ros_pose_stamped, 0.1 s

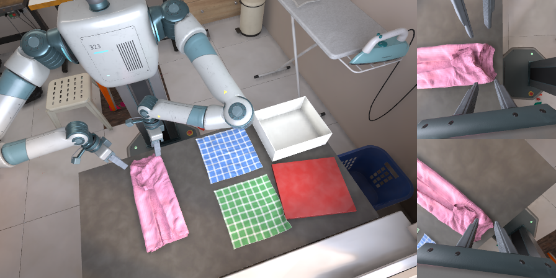R 352 -146 94, 5 24 -97, -82 -54 -17, 46. L 327 15 89, 9 -16 -98, -98 -17 -6, 47. Base. Camera 948 153 1048, -53 9 -85, 28 96 -7
right_pose: {position: {x: 0.3517, y: -0.1465, z: 0.0937}, orientation: {x: -0.877, y: 0.466, z: 0.036, w: 0.117}}
right_gripper: {position: 0.0459}
left_pose: {position: {x: 0.3269, y: 0.0153, z: 0.0892}, orientation: {x: 0.760, y: -0.643, z: 0.087, w: 0.034}}
left_gripper: {position: 0.0466}
base: {forward: 0.0000, left: 0.0000, turn_left: 0.000}

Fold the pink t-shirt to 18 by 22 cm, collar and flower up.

right_pose: {position: {x: 0.3422, y: -0.1376, z: 0.0850}, orientation: {x: -0.826, y: 0.550, z: 0.046, w: 0.113}}
left_pose: {position: {x: 0.3226, y: 0.0099, z: 0.0825}, orientation: {x: 0.751, y: -0.653, z: 0.090, w: 0.032}}
left_gripper: {position: 0.0463}
